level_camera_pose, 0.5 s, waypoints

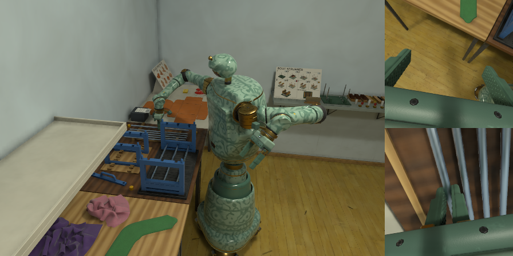R -221 959 1876, 0 100 0, -15 0 -99, 10. L 239 662 1013, -59 78 -22, -16 15 98, 110. Base. Camera 1004, 1 46 89, 100 -2 0
R445740719500600500485500401010 L560665503441578478484515598110 B500500500

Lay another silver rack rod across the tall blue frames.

R454697696500600500455500411000
